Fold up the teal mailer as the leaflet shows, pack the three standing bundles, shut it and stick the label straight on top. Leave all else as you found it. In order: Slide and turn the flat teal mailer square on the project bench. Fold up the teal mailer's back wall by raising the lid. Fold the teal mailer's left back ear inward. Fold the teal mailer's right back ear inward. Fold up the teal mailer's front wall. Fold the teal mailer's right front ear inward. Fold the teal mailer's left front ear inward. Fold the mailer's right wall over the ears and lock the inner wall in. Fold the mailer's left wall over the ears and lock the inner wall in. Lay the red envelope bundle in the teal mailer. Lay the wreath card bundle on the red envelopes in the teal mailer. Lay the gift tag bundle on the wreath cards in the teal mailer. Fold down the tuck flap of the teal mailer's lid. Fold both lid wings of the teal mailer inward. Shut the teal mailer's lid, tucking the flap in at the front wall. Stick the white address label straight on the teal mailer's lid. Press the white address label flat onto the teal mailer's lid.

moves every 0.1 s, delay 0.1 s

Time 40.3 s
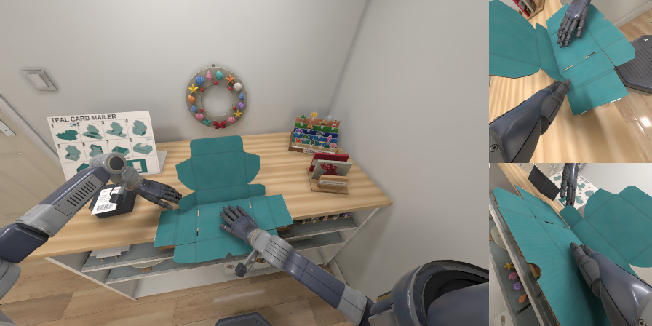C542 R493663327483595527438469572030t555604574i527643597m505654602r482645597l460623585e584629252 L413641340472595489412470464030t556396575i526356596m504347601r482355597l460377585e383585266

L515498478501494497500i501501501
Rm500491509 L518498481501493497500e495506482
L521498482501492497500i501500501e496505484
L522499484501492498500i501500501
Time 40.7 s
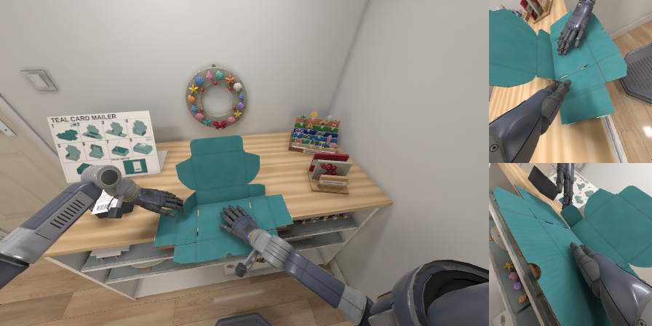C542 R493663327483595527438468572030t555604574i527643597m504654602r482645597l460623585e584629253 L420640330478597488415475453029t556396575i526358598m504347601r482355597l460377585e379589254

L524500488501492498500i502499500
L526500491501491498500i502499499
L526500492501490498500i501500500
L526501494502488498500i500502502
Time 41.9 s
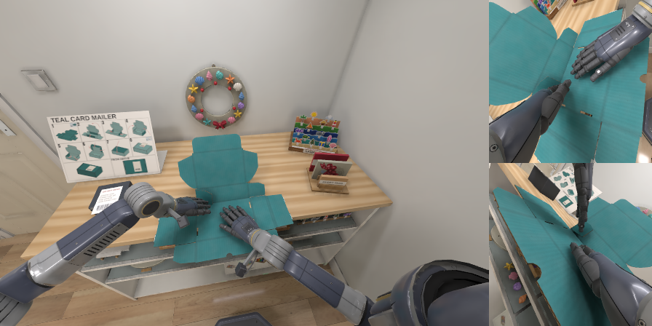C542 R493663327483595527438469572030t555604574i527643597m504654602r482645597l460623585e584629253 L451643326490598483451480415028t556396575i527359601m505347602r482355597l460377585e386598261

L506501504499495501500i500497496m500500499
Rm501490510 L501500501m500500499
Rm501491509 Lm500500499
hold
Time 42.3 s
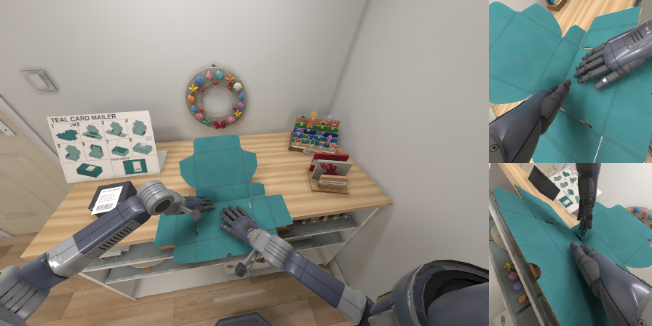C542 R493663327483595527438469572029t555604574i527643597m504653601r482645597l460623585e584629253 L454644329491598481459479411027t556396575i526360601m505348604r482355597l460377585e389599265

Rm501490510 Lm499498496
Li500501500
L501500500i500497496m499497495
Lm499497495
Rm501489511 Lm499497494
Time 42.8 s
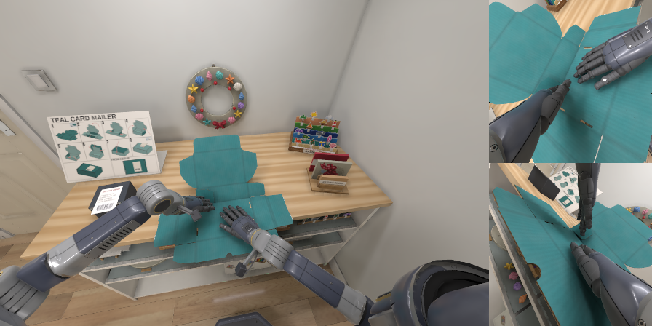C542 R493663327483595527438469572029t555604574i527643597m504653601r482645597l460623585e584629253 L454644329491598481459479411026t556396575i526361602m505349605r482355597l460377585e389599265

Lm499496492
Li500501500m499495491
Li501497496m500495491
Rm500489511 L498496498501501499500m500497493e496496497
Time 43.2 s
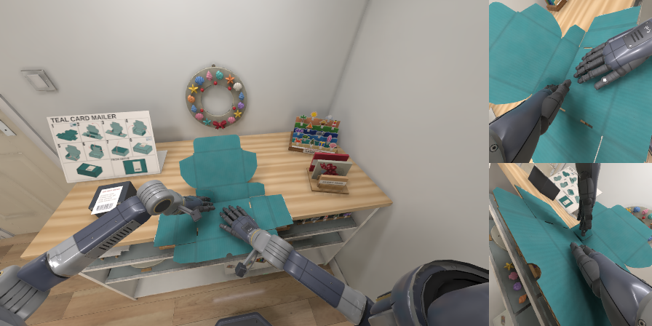C542 R493663327483595527438469572029t555604574i527643597m504653602r482645597l460623585e584629253 L454644329491598481459479411028t556396575i526361602m504345598r482355597l460377585e389599265

L493486495502503499500
L486477491504507498500
L479474488505511497500m500500501
R503504499 L476475488506514496500i500501500m500502505
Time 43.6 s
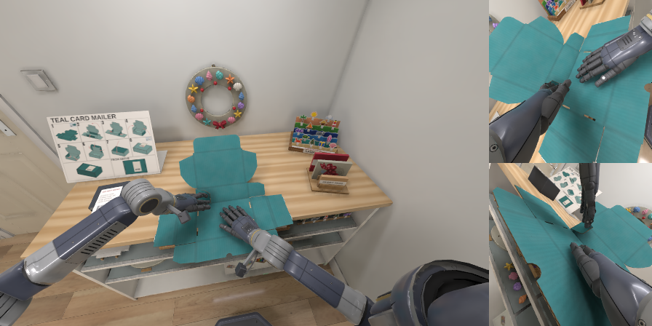C542 R493663327483595527438468572029t555604574i527643597m504653602r482645597l460623585e584629253 L448636326492599487449485415030t556396575i527359600m504343593r482355597l460377585e383596257

R502495500 L481477491506515496500i500497497m500503507
R507487501496498497500 L492477496505516496500
R525484503496493496500i500500501m500492508e522486514 L509476503504516496500m500502504
R542484504496489495500i500503497m500493506 L523475510504516495500i500500499
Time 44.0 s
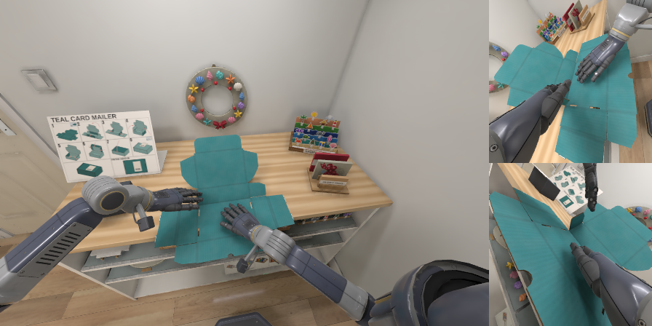C542 R496659328485596524435472571024t555604574i527640601m505645610r482645597l460623585e585629254 L444626324497600497432495427029t556396575i527358599m504346600r482355597l460377585e381594250

R550483504496487495500m500503498 L530475513504516495500i500500499m500501502e505490528
R550482504496487496500i500502497m500507493 L528478511503514496500i500500499
R549482505496487496500m500511489 L516488505502508498500i500497496
R547482507495487494500i500503497m500507493e539424524
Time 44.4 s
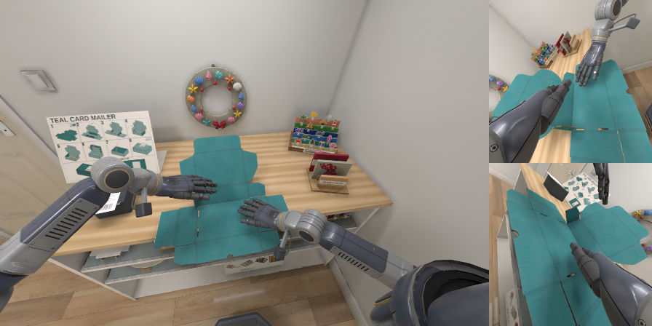C542 R516652329488598516421481558025t555604574i527641600m505647608r482645597l460623585e606609263 L455617329503600502417503444028t556396575i526360601m504346602r482355597l460377585e381591259

R544480514494487492500m500504495e523432524
R540477521494488491500i500503497e510447523 L499500499
R536476527494488490500i500502497
R533475529493488489500
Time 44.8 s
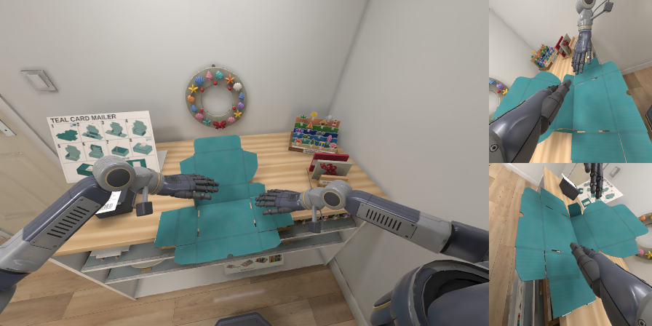C542 R536643337499600507409496542029t555604574i527644597m505653602r482645597l460623585e618579273 L455617329503600502417504444028t556396575i526360601m504347602r482355597l460377585e382591261

R532475529493488488500
R532475529493488488500i500501498
R532476529494489488500e486476529
R528479525495490489500e484478528
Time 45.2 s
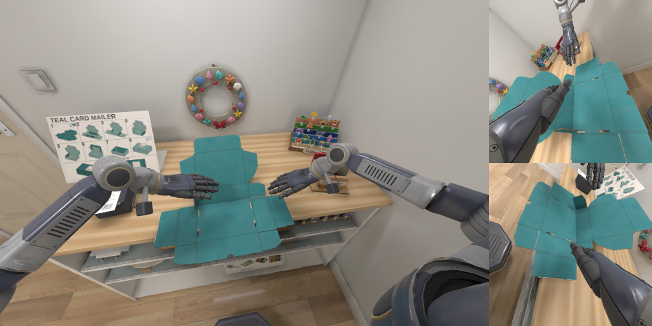C542 R553630352518598498404518522028t555604574i526641600m505653602r482645597l460623585e613566288 L455617329503600502417504444028t556396575i526360601m504347602r482355597l460377585e382591261

R516487513497494494500e490489516
Re496498506
hold
hold
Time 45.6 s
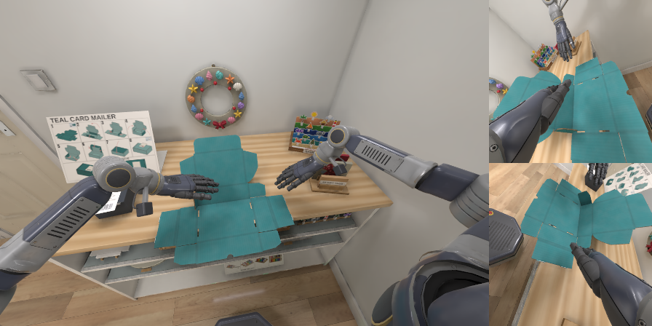C542 R557627355523597496404524516028t555604574i526641600m505653602r482645597l460623585e611564291 L455617329503600502417504444028t556396575i526360601m504347602r482355597l460377585e382591260

hold
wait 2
R500500498
hold
hold
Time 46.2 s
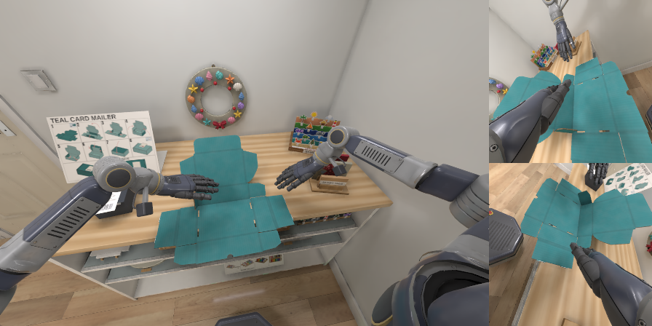C542 R557628355523597496404524516028t555604574i526641600m505653602r482645597l460623585e611564291 L455617329503600502417504444028t556396575i526360601m504347602r482355597l460377585e382591260

hold
Lt501500500i501497497
Lt513511507i499503504m500504504r500501501
Lt522538524i497515514m500513512r501508508l501502502
Lt509568541i496526520m500528519r503516514l504507508
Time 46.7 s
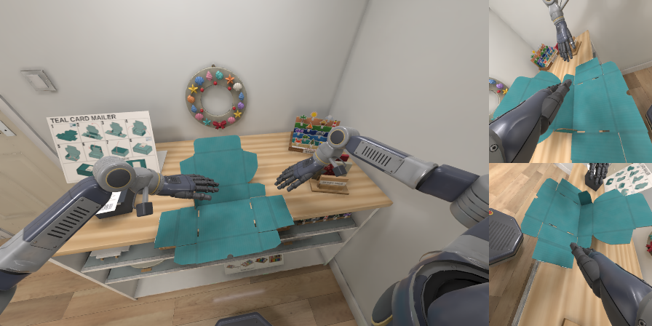C542 R557628355523597496404524516028t555604574i526641600m505653602r482645597l460623585e611564291 L455617329503600502417504444031t563401578i526361602m504349604r482355598l460377585e382591260

Lt472588544i496527518m500537518r504523517l508513513
Lt442582527m500533511r504527516l510514513
Li499511505r502520510l507509508
Lt475524498r501514506l503504503
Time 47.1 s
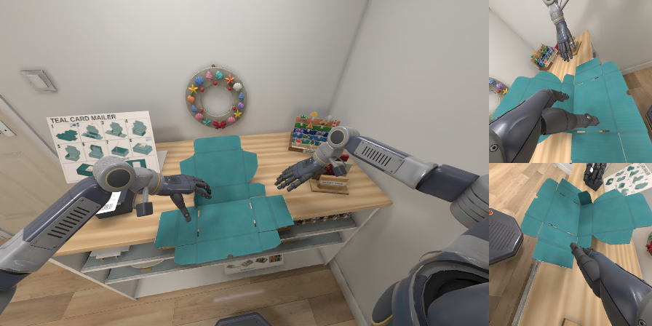C542 R557628355523597496404524516028t555604574i526641600m505653602r482645597l460623585e611564291 L455617329503600502417504444084t546487625i522389622m504386624r486379616l468389597e382591260

Lt489509497i500503501l502504503
B498500500
Lt495502499 B489501501
Lt498501500 B477503501
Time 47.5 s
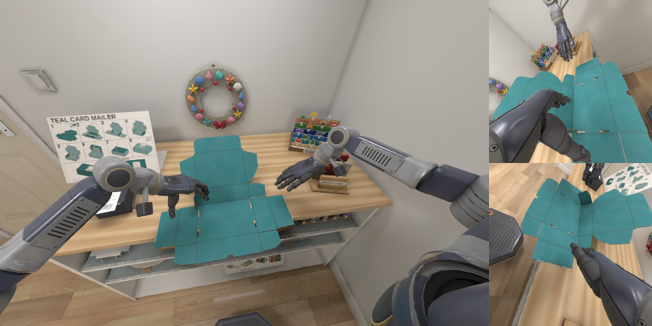C542 R557628355523597496404524516028t555604574i526641600m505653602r482645597l460623585e611564291 L455617329503600502417503444096t517511623i521396625m504393625r487393622l472396602e382591260

B472503501
B478502501
hold
hold
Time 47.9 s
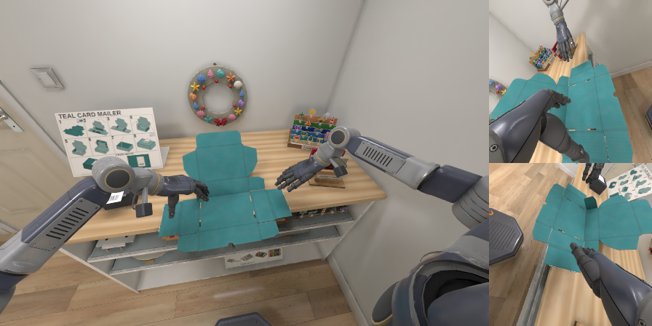C542 R558627355523597497404524517028t555604574i526641600m505653602r482645597l460623585e612564292 L455616329503600503417504444096t515513623i521397625m504393625r487393622l472396602e382591262

hold
hold
hold
L500496493
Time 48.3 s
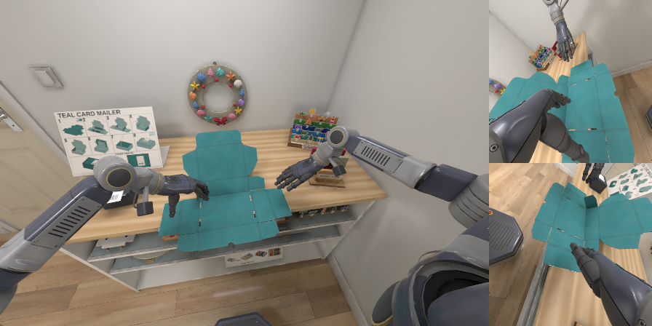C543 R557628355524597495404524516028t555604574i526641600m505653602r482645597l460623585e611564290 L455618329503600501417503444096t515512623i521397625m504393625r487393622l472396602e382591259

hold
hold
hold
hold
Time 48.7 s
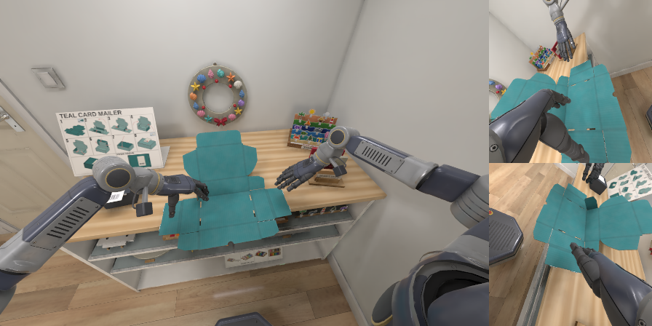C542 R557628355523597496404524516028t555604574i526641600m505653602r482645597l460623585e611564291 L455617329503600502417504444096t515512623i521397625m504393625r487393622l472396602e382591261

R496500513500498499500 L506507505500502500500t500494501i500505500m500507500r500507500l500505503
R493501527500496498500 L512515512500505500500t500488501i500511500m500512500r500512500l500509505
R491503533500495497500 L514520517500506500500t500488501m500512500r500511500l500509505
R492504533500495497500e471501530 L513520517500506500500t500487500i500506498m500512500r500511500l500509504
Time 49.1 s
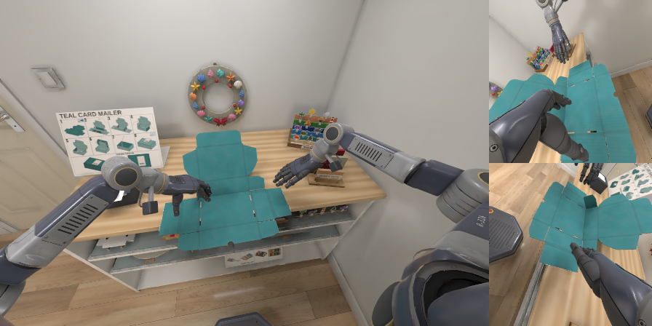C542 R556628362525597497404525514028t555604574i526641600m505653602r482645597l460623585e607565297 L458620332503600502415503447090t515506624i521403627m504400625r487400622l472400605e384592264

R492503533500495497500e468499529 L513519515501506499500t500495500i500501499m500505500r500504500l500504502
R492502532501495497500e465499528 L514518514501505499500t500495500i500504500m500505500r500504500l500504501
R491501532501495497500 L514518515501505500500t500496500m500501500r500503500
R492502531500495497500 L513518515501506500500t500490500i500506500m500502500
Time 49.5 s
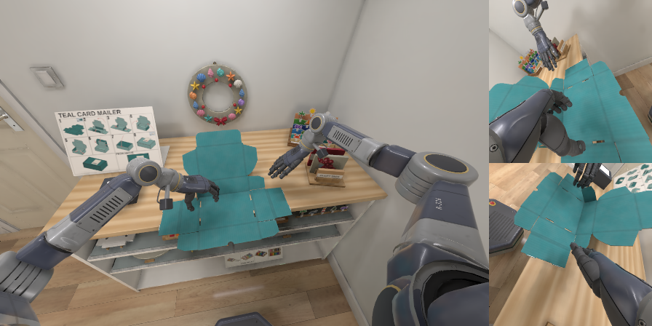C542 R553630376529596498405529506028t555604574i526641600m505653602r482645597l460623585e593565309 L464629339504600501411504455071t515496624i521410625m504410625r487409622l472409609e390595270

R493504527500495498500 L511517513500505500500t500497500i500502500r500502500
R493503525501496498500 L510513512500504500500t500502500i500499500m500502500
R491506520501497498500 L509513510501504499500i500498500
R486514511500498498500 L508515508501503499500
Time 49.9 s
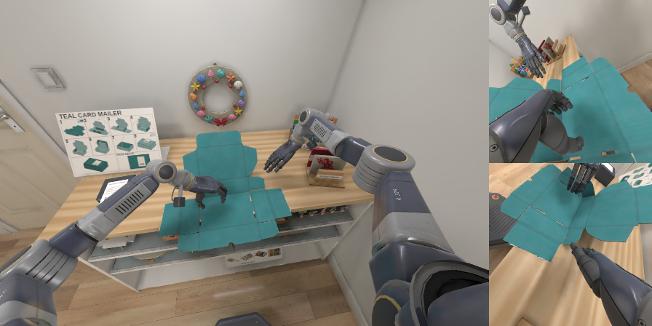C542 R549632389532595500405532499028t555604574i526641600m505653602r482645597l460623585e574567319 L469638346503600501408504462062t515490624i521414625m504412625r487412622l473414610e396597276

R482521503 L506518506500503500500
R481525497501499499500 L504519504
R484523493 L502517501e503505501
R492512494 L501512499
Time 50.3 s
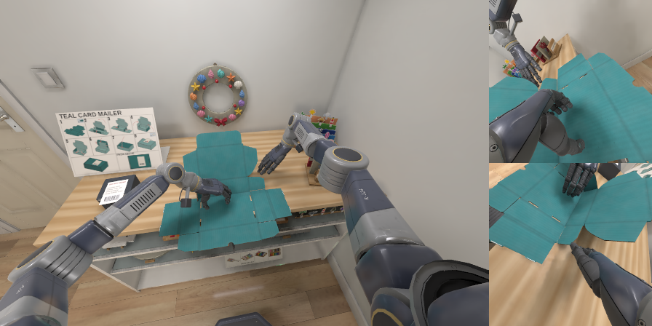C542 R541642392534594501406534496028t555604574i526641600m505653602r482645597l460623585e560573322 L473647349504600501406504466065t515493624i521413625m504413625r487412622l473414610e401600279

L500508499
R499498497 L500508499
L499511498
hold
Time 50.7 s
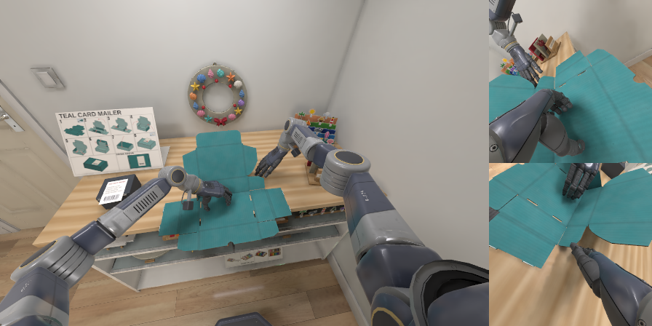C542 R540643392534594502406534497028t555604574i526641600m505653602r482645597l460623585e560573322 L472648350504600501406504466067t515495624i521413625m504413625r487412622l473414610e401600280

L498511499
hold
Lt500498501
hold
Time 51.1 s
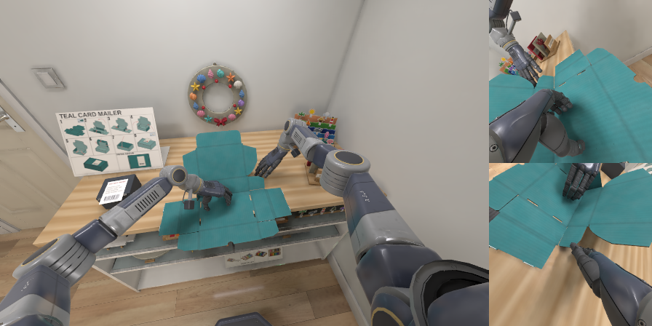C542 R540644392534594502406534497028t555604574i526641600m505653602r482645597l460623585e559573322 L472648350502600501406503465067t516495624i521413625m504413625r487412622l473414610e401600281

R500499499
Lt499498501
hold
R499499499
Lt499497500
Lt498497500
R500499499
R502499494
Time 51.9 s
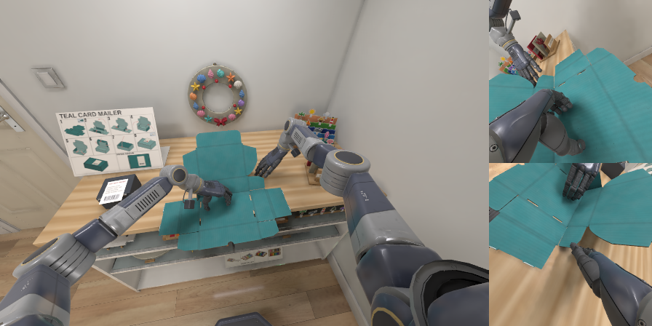C542 R540643392534594501406534497028t555604574i526641600m505653602r482645597l460623585e559573322 L472648350502600501406502465066t516494624i521413625m504413625r487412622l473414610e401599281

R504498485500501501500e537496494
R507498478500502501500
R510496475500503502500
R510494475500504503500
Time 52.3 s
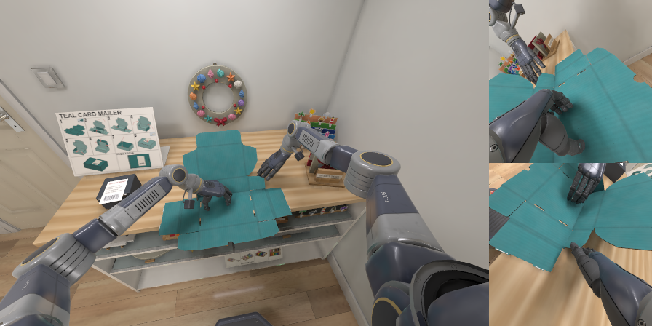C542 R543642384533594501406533499028t555604574i526641600m505653602r482645597l460623585e578571318 L472648350502600501406502465066t515494624i521413625m504413625r487412622l473414610e401599281

R507494474499504503500
R503495473499504503500i502503496e530496483
R498494473500505504500i502503495 Lt498497500
R494494473500506504500i502503494
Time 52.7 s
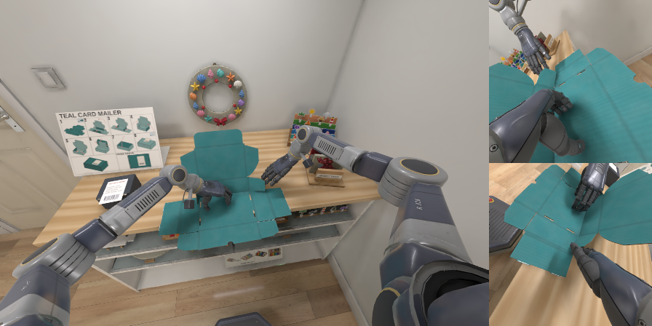C542 R545640374529596499404529505028t555604574i526641600m505653602r482645597l460623585e589570312 L472648350502600501406502465066t515494624i521413625m504413625r487412622l473414610e401599281

R490495474500507503500i502504494
R486496476500507503500i502503494 Lt498496501
R483497478500508503500i502501497e510496492
R481498480500509503500i501500498e508496493
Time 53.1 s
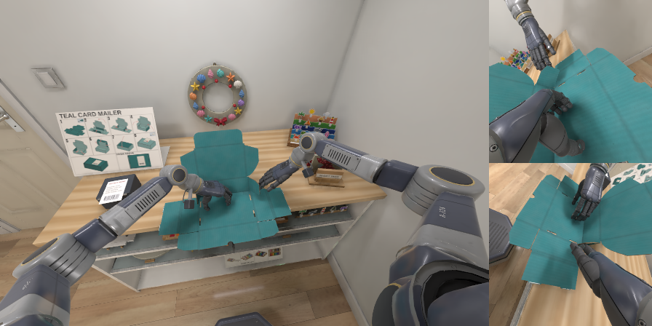C542 R540638363524597496404524516030t555604574i527644595m505653602r482645597l460623585e599570305 L472648350502600501406502465067t515494624i521413625m504413625r487412622l473414610e401599281

R479499482500509503500e505495496 Lt498496501
R477500483500510502500i501501499e502497498
R476501485500512502500e500497500 L498511498
R475503487501514502500i500500501m500499502e498496502
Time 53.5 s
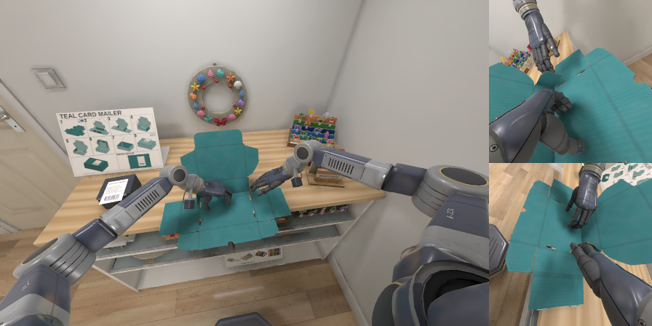C542 R531639355520598493407521531029t555604574i528644594m504653602r482645597l460623585e602569302 L472649350502600500406502465066t515494625i521413625m504413625r487412622l473414610e401600281

R475505488501515502500i499499503e496494505 Lt497496500
R474505491501515501500
R473506494500515500500i499498503m500502498
R473507497499515500500i500500501 Lt498496499
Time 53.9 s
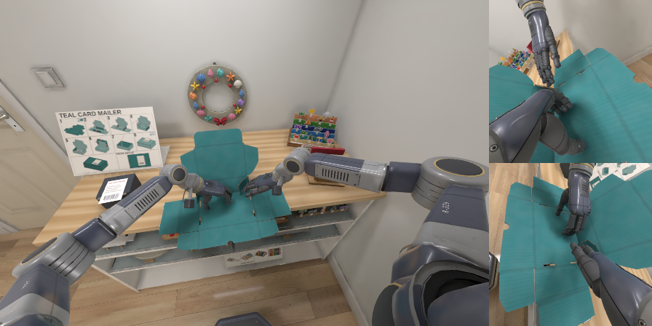C542 R520639350516598491416518552028t555604574i527643596m504651604r482645597l460623585e599564305 L472647350502600501406502465066t515494625i521413625m504413625r487412622l473414610e401599281

R477508500499513499500m501503497
R483507501499510499500
R491504501 Lt498496500
R498501501500502500500m500499501
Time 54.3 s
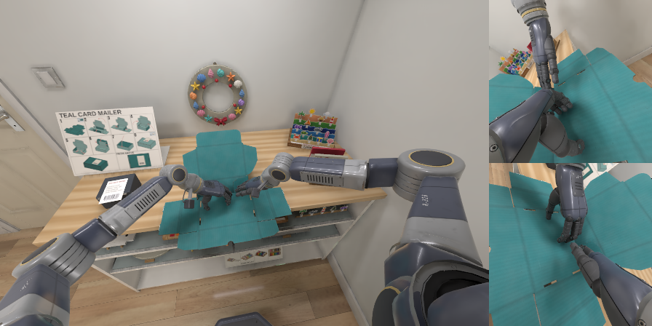C542 R511643350515598487427520565030t555604574i527644597m505655601r482645597l460623585e592564311 L472648350502600501406502465066t515494624i521413625m504413625r487412622l473414610e401599281

Rm500498502 Lt498496501
Rm499498501
Rm499500499
Rm499502497
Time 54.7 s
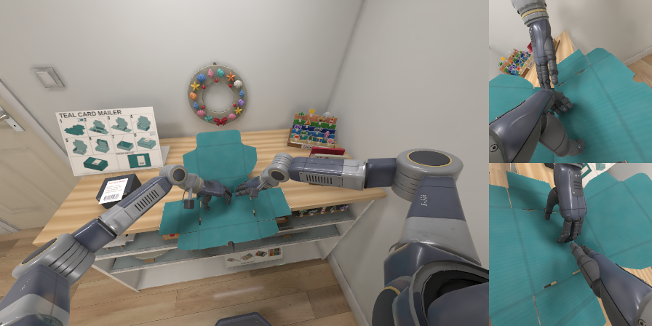C542 R511643350515598487427520566029t555604574i527644597m505652603r482645597l460623585e592564311 L472648350502600501406502465066t515494624i521413625m504413625r487412622l473414610e401599281

R500501501m499501498 Lt498496501
hold
hold
hold
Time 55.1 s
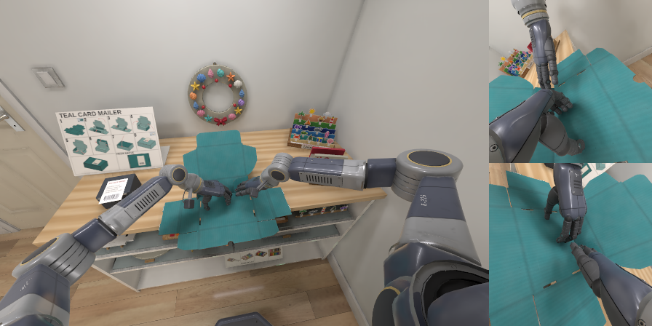C542 R511643350515598487427520566030t555604574i527644597m505653601r482645597l460623585e592564311 L472648350502600501406502465066t515494624i521413625m504413625r487412622l473414610e401599281

R506488496501499501500m499499501e509490494
R514475492502497503500m499499502e520485485 Le501506494
R522473492504492505500e530490475
R526478493504487506500m500500501
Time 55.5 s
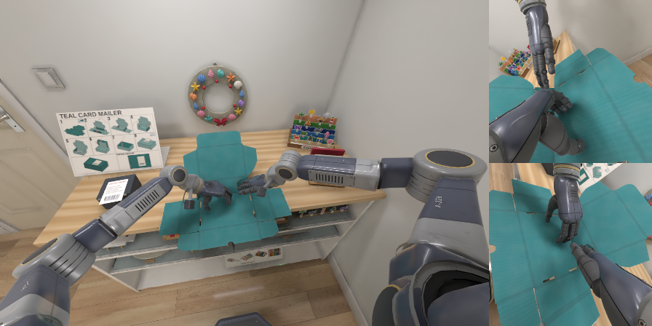C542 R515637348512599490424516563029t555604574i527644597m504653602r482645597l460623585e596561308 L472648350502600501406502465066t515494625i521413625m504413625r487412622l473414610e402599281

R522488490504485508500m501501500
R514499483504485509500
R502511473503486510500
R493521466502487512500e515536471
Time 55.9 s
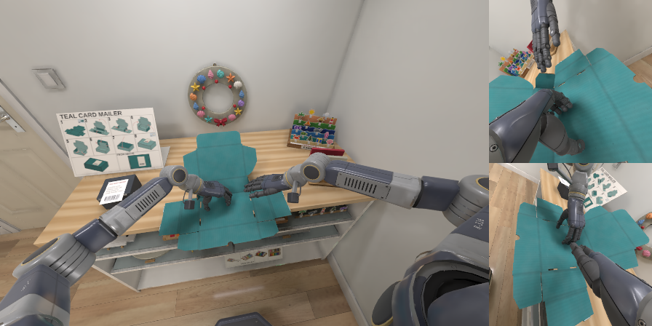C542 R523633343500600498411501546030t555604574i527644597m504654602r482645597l460623585e609566294 L472649350502600501406502465066t515494625i521413625m504413625r487412622l473414610e401599281

R489526463503488513500m500500499e511539469
R488526462503488513500
R488526462503488512500m500500499
R489527462503488512500
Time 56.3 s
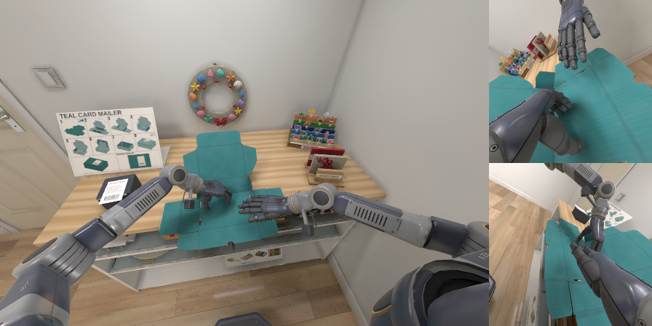C542 R518644326481598501406481528030t555604574i527644597m504653601r482645597l460623585e615583279 L472648350502600501406502465066t515494625i521413625m504413625r487412622l473414610e401599281

R489527462502487512500m500500501
R488527462502487512500e489537462
R488526463503488513500e486533464
R488527464503488513500e484530467
